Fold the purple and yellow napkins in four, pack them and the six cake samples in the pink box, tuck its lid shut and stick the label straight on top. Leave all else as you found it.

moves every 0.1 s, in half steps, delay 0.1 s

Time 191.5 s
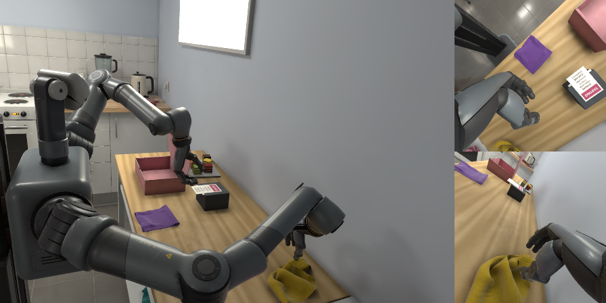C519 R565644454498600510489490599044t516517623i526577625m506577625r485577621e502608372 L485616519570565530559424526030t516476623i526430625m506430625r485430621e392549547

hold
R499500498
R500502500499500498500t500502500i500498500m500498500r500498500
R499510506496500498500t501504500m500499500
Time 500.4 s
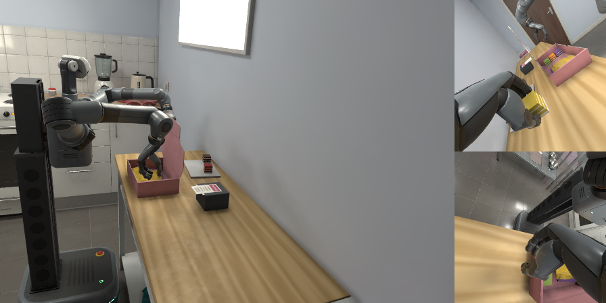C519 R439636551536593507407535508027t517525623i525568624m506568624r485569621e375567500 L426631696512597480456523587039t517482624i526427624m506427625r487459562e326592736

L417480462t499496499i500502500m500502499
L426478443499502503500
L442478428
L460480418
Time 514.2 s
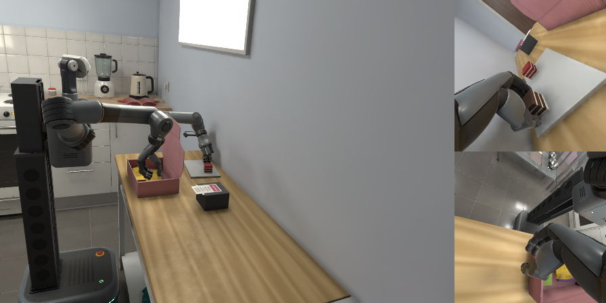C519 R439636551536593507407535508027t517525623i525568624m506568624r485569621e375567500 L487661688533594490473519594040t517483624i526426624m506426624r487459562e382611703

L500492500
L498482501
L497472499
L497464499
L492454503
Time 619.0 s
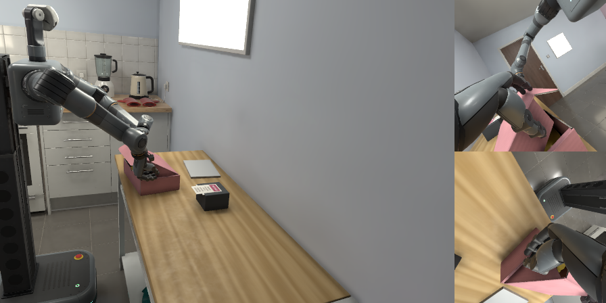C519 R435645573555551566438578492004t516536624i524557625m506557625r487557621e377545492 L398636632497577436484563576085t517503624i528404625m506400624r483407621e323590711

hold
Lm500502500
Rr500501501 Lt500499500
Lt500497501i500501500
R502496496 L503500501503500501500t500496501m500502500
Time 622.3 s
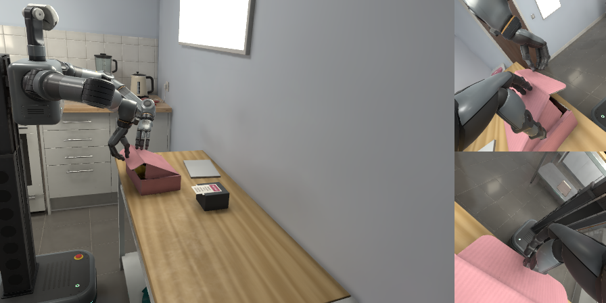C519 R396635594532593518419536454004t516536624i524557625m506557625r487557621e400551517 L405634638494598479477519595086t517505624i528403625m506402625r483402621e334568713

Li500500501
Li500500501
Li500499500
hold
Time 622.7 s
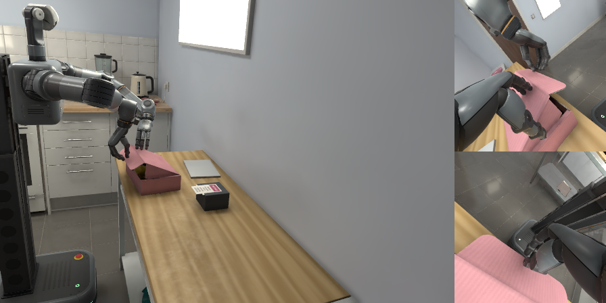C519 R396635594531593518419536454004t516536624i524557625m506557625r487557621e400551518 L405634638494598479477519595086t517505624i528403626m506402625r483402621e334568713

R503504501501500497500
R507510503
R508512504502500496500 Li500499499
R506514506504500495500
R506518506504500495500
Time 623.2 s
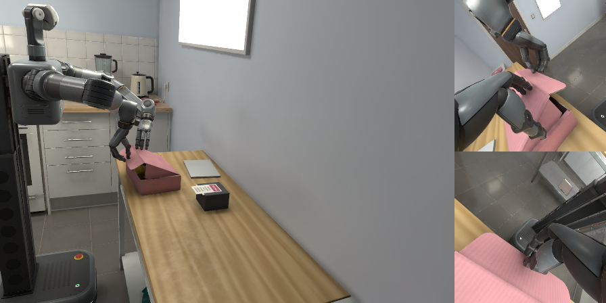C519 R397637594533592518420538454004t516537624i524557625m506557625r487557621e401552518 L405634638494598479477519595087t517505624i528402625m506402625r483402621e334568713

R508520504504500492500t500499500
R508522504504500492500
R507524503504500492500
R509524503506500491500
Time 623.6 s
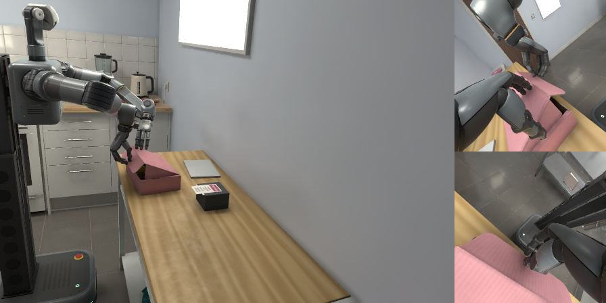C519 R399640595538590521422544456003t517538623i524557625m506557625r487557621e401554518 L404634638494598479477519595087t517505624i528402624m506402625r483402621e334568713

R511522505506500491500
R511518505504500492500t500497501 L500500500
R511518505503500493500t500497501
R512514507503500493500t500497501
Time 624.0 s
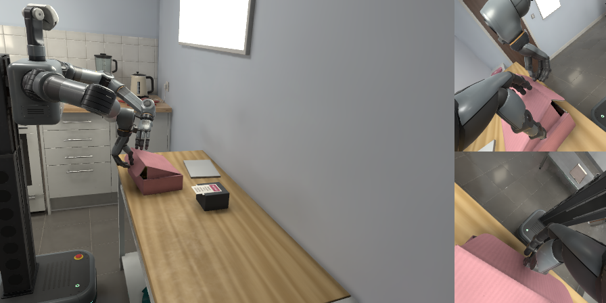C519 R401645596544586525425550458003t517538623i524557625m506557625r487557621e400557518 L404634638494598479477519595087t517505624i528402624m506402625r483402621e334568713

R510512508504500495500
R508510504502500496500
R507510503502500496500t500498500
R507508503
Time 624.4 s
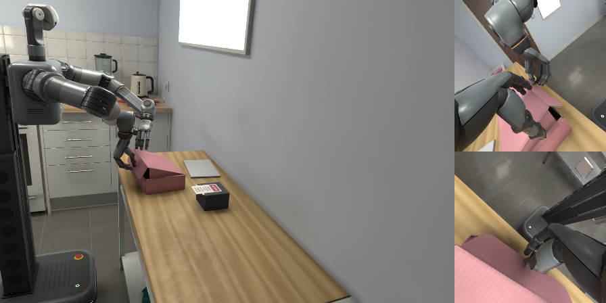C519 R403647598547584526427554459004t517536624i524557625m506557625r487557621e400559518 L404634638494598479477519595087t517505624i528402624m506402625r483402621e334568713

R507506503
hold
hold
hold
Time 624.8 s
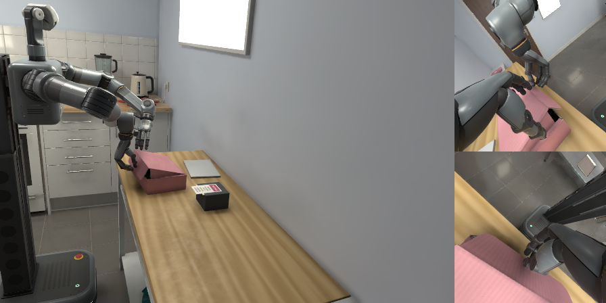C519 R404649598548583527427555459004t517536623i524557625m506557625r487557621e401560518 L404634638494598479477519595087t517505624i528402624m506402625r483402621e334568713

L501500502
Rt500498501 L509500503502498499500
L518498505503496498500
L524498508505494497500
L530498509505494497500
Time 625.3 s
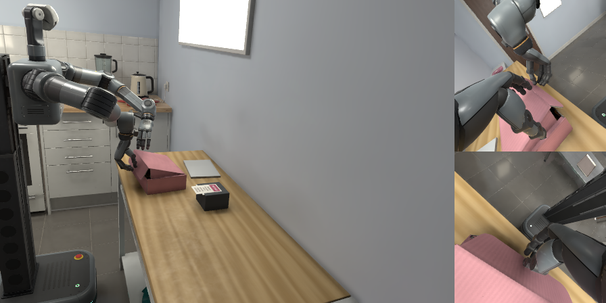C519 R404649598548583527427555459004t517536624i524557625m506557625r487557621e401560518 L406634639495598480476518595087t517505624i528402624m506402625r483402621e335567712

L539496512507492496500
L548496514509490492500
L553496515511488491500
L560496515512488492500
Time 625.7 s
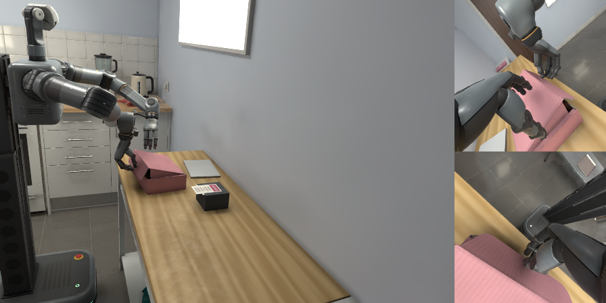C519 R404649598548583527427555459004t517537624i524557625m506557625r487557621e401560518 L415634641500599485471514595087t517505624i528402624m506402625r483402621e338566710

L565498512513486491500
L569502507514484488500
L569506502516484487500
L568508498516484487500
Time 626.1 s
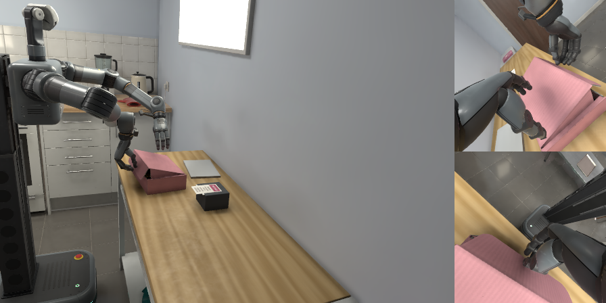C519 R404649598548583527427555459004t517537624i524557625m506557625r487557621e401560518 L429633644508600495462508592087t517505624i528402624m506402625r483402621e345563705

R501498502 L568516493516482487500
R502492503 L565524490516482487500
R502488503 L559534487516482487500
R502488503502502499500 L550542486514484488500
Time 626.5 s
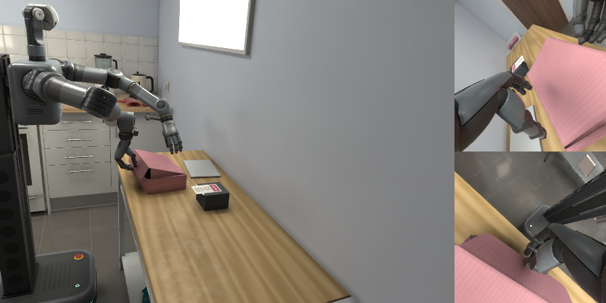C519 R404648598548583527427555459004t517537624i524557625m506557625r487557621e401559518 L445636644517598508450501587087t517505624i528402624m506402625r483402621e353562697

R502486503e501488502 L536548486511488491500
R502484503 L523548487508492494500
R503484505 L511546491505494497500
R506486506 L503540493
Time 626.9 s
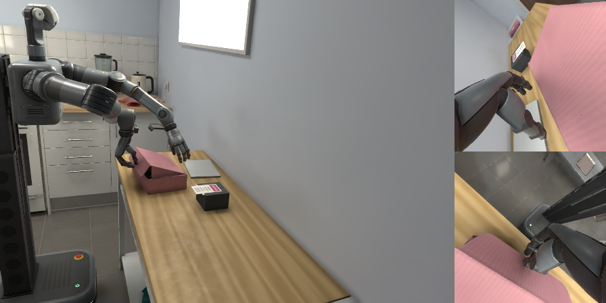C519 R404645599549583527427556460004t517536624i524557625m506557625r487557621e401557518 L453646641522596519442497582087t517505624i528402624m506402625r483402621e359565687

R505488504 L497532495
R505490504 L495524496502500499500
R505490504t499498500 L496518498
R504492502 L497512499
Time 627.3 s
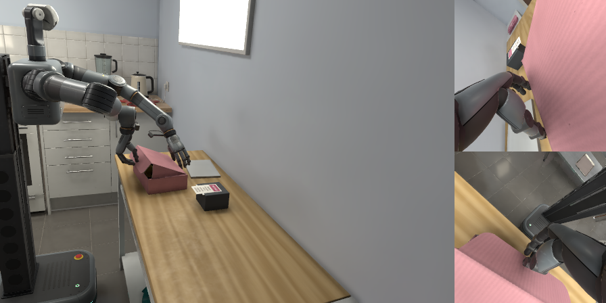C519 R405642600549583527427556460004t517536624i524557625m506557625r487557621e401556518 L454653640523595520441497581087t517505624i528401624m506402625r483402621e359569684

R503496501 Li500501501
hold
L496504498
hold
Li500502500
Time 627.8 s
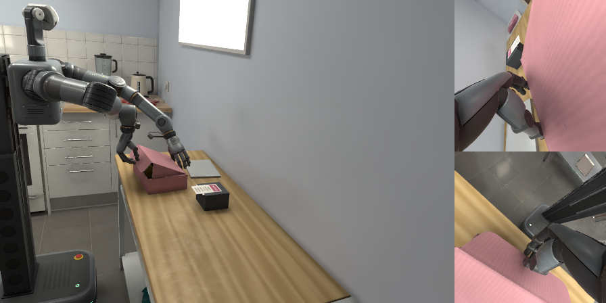C519 R406641600549583527427556460004t517537623i524557625m506557625r487557621e401555518 L454654640523595520441497580087t517505624i528401625m506402625r483402621e359570684

R504502502 Li500503500
R505504504
R508506504501500497500
R508508504
R509508506 Li500501501
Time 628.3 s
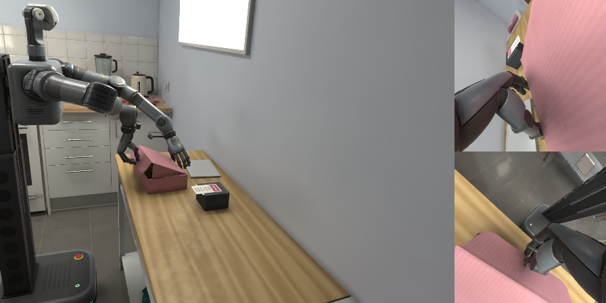C519 R407641600550582527428557460003t517538623i524557625m506557625r487557621e401555519 L454654640523595520441497580087t517505624i528402625m506402625r483402621e359570683

R510508508t500496502
R512508507
R512508507t499495502
R513506508
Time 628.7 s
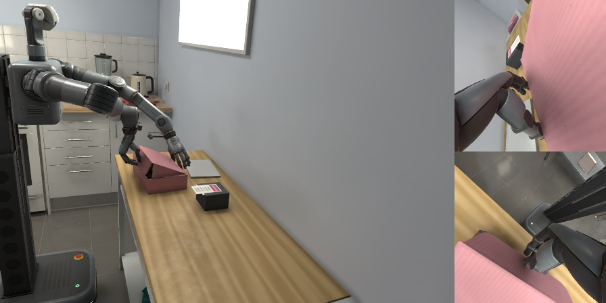C519 R408643601550582527428557460003t517538624i524557625m506557625r487557621e402556520 L454654640523595520441497580087t517505623i528401625m506402625r483402621e359570683

R513506508t499494501
R512504507502500499500
R511504505
R509504506t499493501 Lt501500500
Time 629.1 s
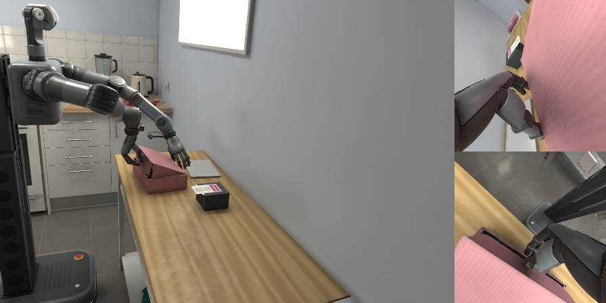C519 R410643603550582527428557461002t517538623i524557625m506557625r487557621e402557521 L454654640523595520441497580087t517505623i528401625m506402625r483402621e359570683

R509504506 Li500503500
Rt499492502
hold
Rt499491502
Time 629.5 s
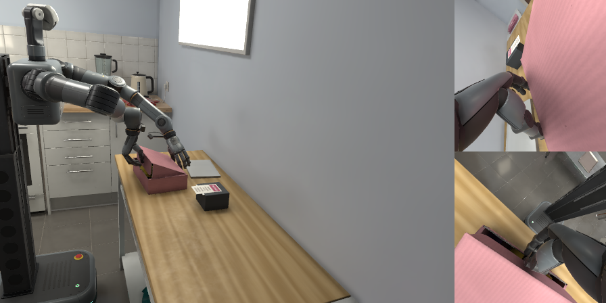C519 R411644603550582528428557461002t517538623i524557625m506557625r487557621e402557522 L454654640523595520441497580086t517505623i528403625m506402625r483402621e359570683

hold
Li500501500
hold
R505504504t499491502
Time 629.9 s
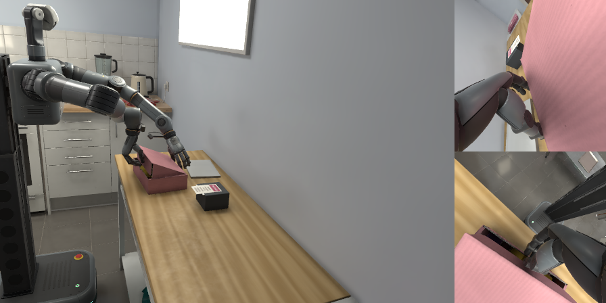C519 R411644603550582528428557461003t517537623i524557625m506557625r487557621e402557522 L454654640523595520440497580086t517505623i528403625m506402625r483402621e359570683

R504508502
R504512502 Li500500501
R504514502t499492501
R504514502
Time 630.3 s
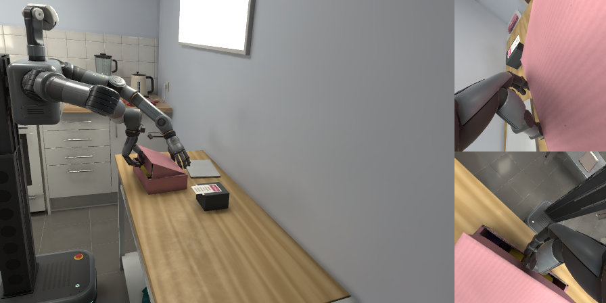C519 R411645603550582528428557461005t517536624i524557625m506557625r487557621e402558522 L454654640523595520440497580087t517505623i528401625m506402625r483402621e359570683

R503516501
R501516502t499494501
R501514502t499496501 Li500503500
R501512502
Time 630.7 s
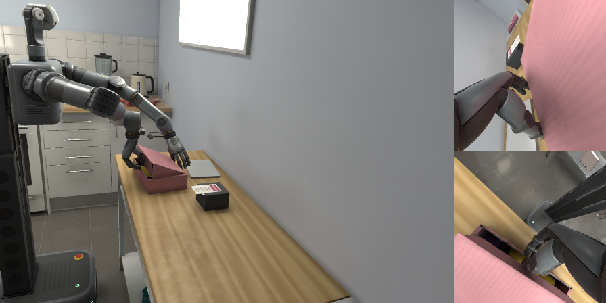C519 R411648603550582528428558461007t516533624i524557625m506557625r487557621e402560522 L454654640523595520441497580087t517505623i528401625m506402625r483402621e359570683

R500510500t500498501
R500510500
R500508500t500499500
hold
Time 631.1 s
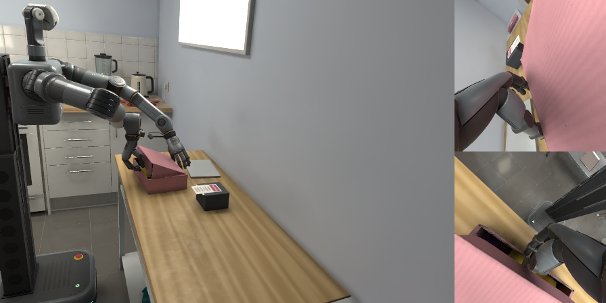C519 R411650603550582528428558461006t516534624i524557625m506557625r487557621e402561522 L454654640523595520441497580086t517505623i528402625m506402625r483402621e359570683

Rt500499500
R501502502
Lt501501501
Rt500498501
R500498500503500493500 Li500501500
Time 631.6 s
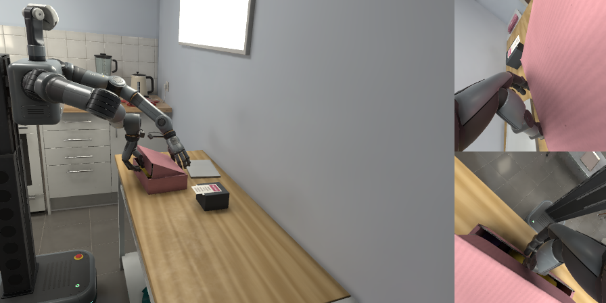C519 R411651603550582528428557461005t517536624i524557625m506557625r487557621e402561523 L454654640523595520441497580087t517505624i528402625m506402625r483402621e359570683

R500494500507500486500m500501500r500501500
R500492500509500482500 Lt501499500
R500490500511500481500
R500490500511500481500 Lt500499500i500500501
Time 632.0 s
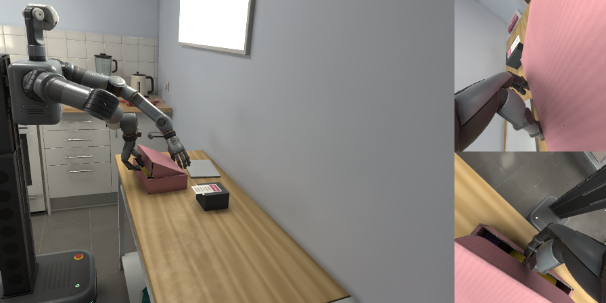C519 R411649603557576531434565463004t517537624i524557625m506557625r486558621e401561520 L454654640523595520441497580087t517506624i528402624m506402625r483402621e359570683

R500490500511500481500t500495501i500501500
R500490500511500481500t500495500
R500492500511500481500t500494500i500502500m500501500r500501500
R500494500511500481500
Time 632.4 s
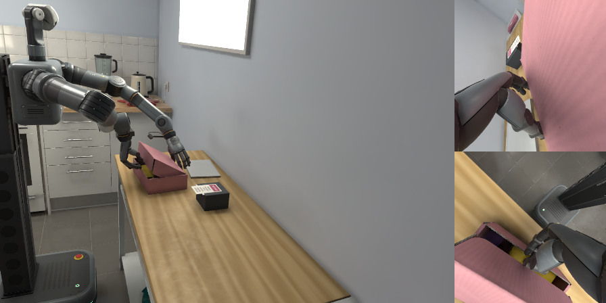C519 R411646603568564537444577470006t517536624i524558625m506558625r486558621e399563516 L454654640523595520441497580087t517505624i528401625m506402625r483402621e359570683

R500494500511500481500t500495501i500502500m500502500r500502500 Li500503500
R503492501511500481500m500502500 Lt500500499
R502494499511500481500t500495501i500502500m500502500r500502500
R500494500510498479500m500502500
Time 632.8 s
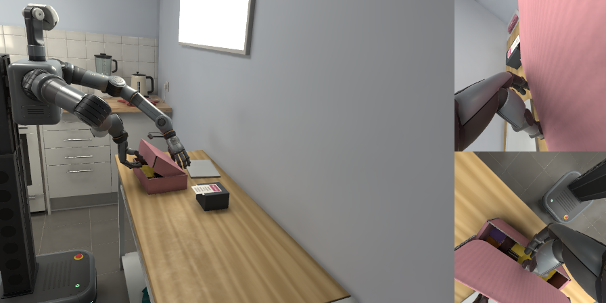C519 R411644603576550541456587477011t517532624i525560625m506559625r486560621e397566513 L454654640523595520441497580086t517505624i528402625m506402625r483402621e359570683

R501494502510498479500t501496500i500502500m500502500r500502500
R501494502511500481500
R501494502511500481500t500497500i500502500m500502500r500502500
Rt500497500i500502500m500503500r500503500
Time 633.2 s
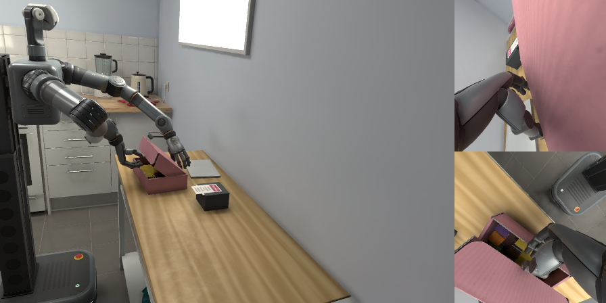C519 R412642604583534545470594484017t517529624i525562625m506562625r486562621e394570510 L454654640523595520441497580086t517505623i528403625m506402625r483402621e359570683

Ri500502500
Rt500499500
R500500500 L500500500500500500500i500500501
Rt500501500 Lt501500500i500500501
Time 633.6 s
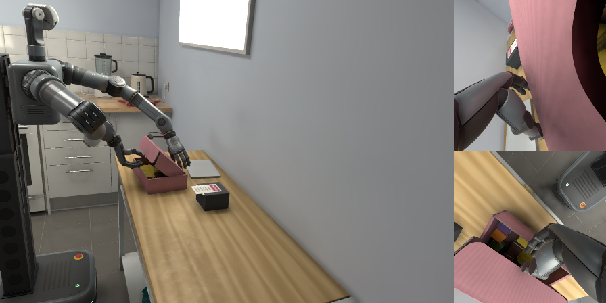C519 R412641604584528546475596486021t517526624i525564625m506564625r486565621e393571510 L454654640523595520441497580086t517505623i528403625m506402625r483402621e359570683

Lt500500501i500501500
Rt499502500 Li500501500
Rt499503499 Li500501499
R501498502499500503500i500501500
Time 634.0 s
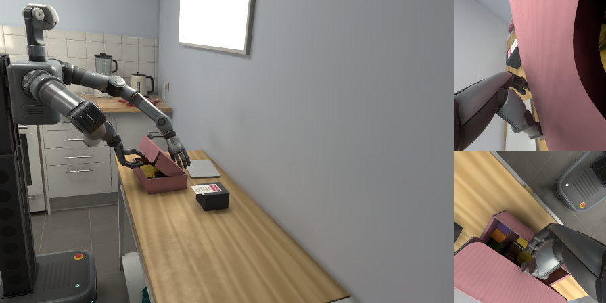C519 R412641604584528546475596486021t517527624i525564625m506564625r486565621e393571510 L454654640523595520440498580087t517505624i528403625m506402625r483402621e359570683

R504492502494500509500
R507486503491500516500 Li500499500
R508482504491500518500t500501500
R508482504489500519500 Li500498500
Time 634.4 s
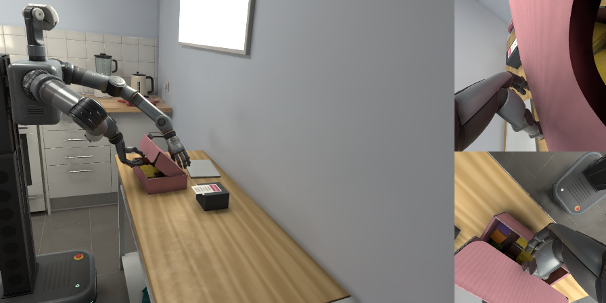C519 R412640604582537545468593482018t516530623i525565625m506564625r486565621e394568510 L454654640523595520440497580086t517505624i528403625m506402625r483402621e359570683

R508482504489500519500
R509480503491500518500t500498501
R512476507493500512500t500497501
R513474508496500508500t500496501
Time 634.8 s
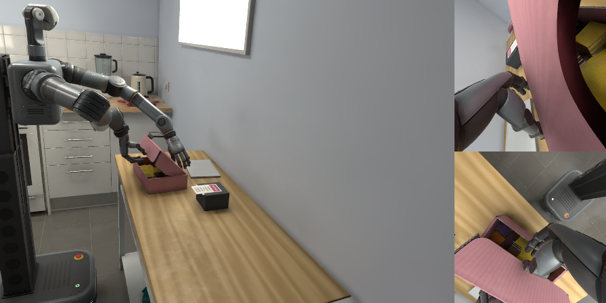C519 R413636604576550542456586476016t517532623i525565625m506564625r486565621e397561512 L454654641522595520440497580087t517505624i528402625m506402625r483402621e359570683

R513472508t500495501
R516472509498500504500t500494502
R516472509496500505500
R516476509496500505500t500491502i500502500m500503500r500503500
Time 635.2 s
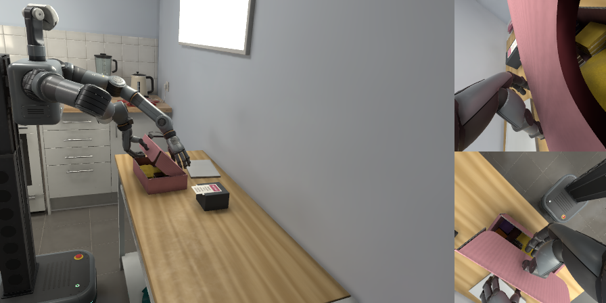C519 R416630606574554540453584474017t517531623i525565625m506564625r486565621e398557513 L454654641522595520441497580087t517505624i528402625m506402625r483402621e359570683

R514482507t500491501
R513490506499500503500t499489501i500503500
R514492507499500503500t499487500i500503500m500503500r500503500
R516492509498500504500
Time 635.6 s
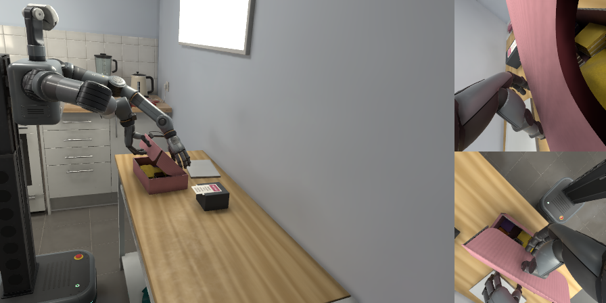C519 R417627606572557540450582473023t517528624i525567625m506567625r486567621e398554514 L454654641521596520440496580087t517505624i528402625m506402625r483402621e359570683

R516492509t499485500i500504500m500504500r500505500
R516492509498500501500t499486501r500503500
R517492508498500501500t498483501i500505500m500505500r500505499
R517494508496500505500t498483501
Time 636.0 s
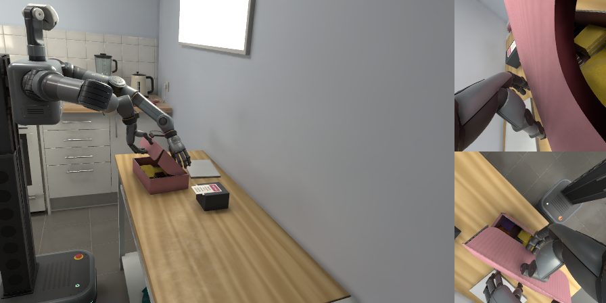C519 R419626607571558539449581472032t518523623i526571625m506571625r485572621e399553515 L454653641520596520440496580086t517505624i528403625m506402625r483402621e359570683

R516498509493500512500m500503500
R516500509489500517500t498485501m500502500r500501500
R516502509489500519500 Li500497499
R517504511490500521500
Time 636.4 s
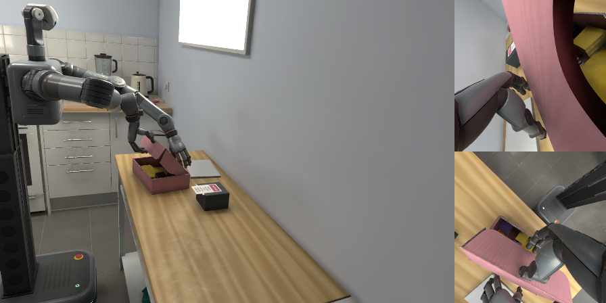C519 R420625607566566535442575468041t518517623i526574625m506575625r485575621e400551517 L454653641519596520440495580086t517505624i528404625m506402625r483402621e360570682

R519506511488498522500 Li500496499
R521510513488498522500t497489501m500499500
R521512513488500522500t496490501 Li500495499
R522512512487500521500
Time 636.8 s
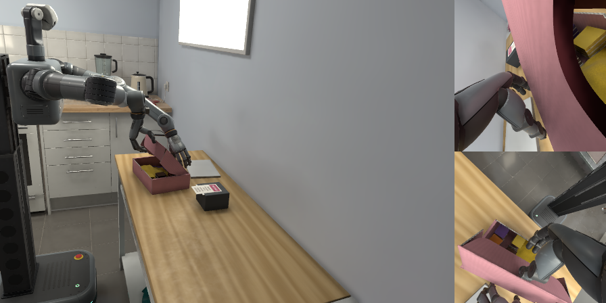C519 R420624608556577530433564464040t518518623i526574625m506575625r485575621e402549521 L454653641519596520439496579086t517505624i528403625m506402625r483402621e360571682

R519510511493498514500
hold
hold
Rt497484500
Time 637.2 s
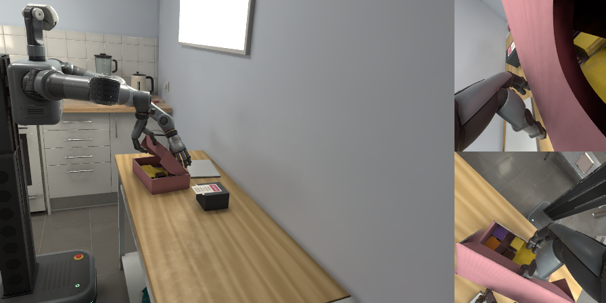C519 R421626608550582528428558461036t517522624i526574625m506574625r485575621e403550524 L454653642519596520440495580086t517505624i528402625m506402625r483402621e360570682

R509502506t497484500
R508502504498498504500t497483500
R504498502494498506500
R500496500496500508500t497484500 Li500496499
R497494499495500511500
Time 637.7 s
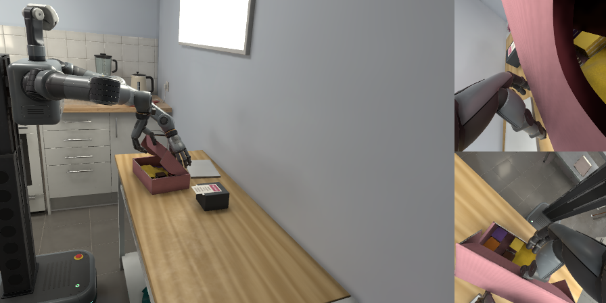C519 R420626608548583526427555460038t516520623i526574625m506574625r485575621e403550524 L454653642519596520440495580086t517505624i528402625m506402625r483402621e360570682

R495492496493498512500t497484500e503490508
R494490494493498512500t498485500e502486506
R491488494493498512500
R494484494492498513500t499488500
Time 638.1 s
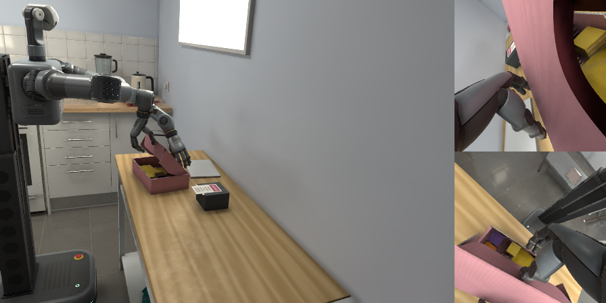C519 R418625606541588523423547457041t516516624i526574625m506574625r485575621e404548525 L454653641519596520440496580087t517505624i528402625m506402625r483402621e360570683

R499482498493500512500t499490500
R503480501495500511500t500493500
R507480503494500509500t500494500
R508480504496500508500t501498500
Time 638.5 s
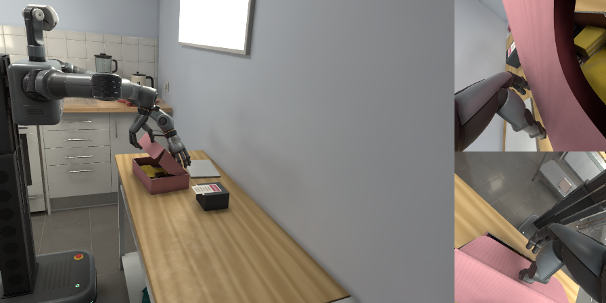C519 R417621605533592519419538455047t515511624i526574625m506574625r485575621e404547527 L454653641520596520440496580087t517505624i528401625m506402625r483402621e359570683

R506482506496500508500t501507500
R502484503496500505500t501510500 Li500500499
R501488502498500504500t501510500 Li500501500
R503492501
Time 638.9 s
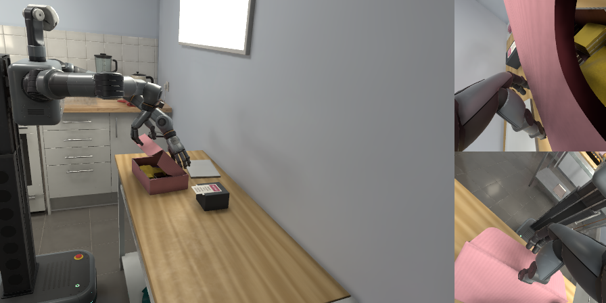C519 R418617606528595516417532454045t516513624i526574625m506574625r485575621e405546530 L454654640522596520440497580088t517505624i529399624m506402625r483402621e359570683

Li500501501
R500498500498500501500
hold
Li500502500
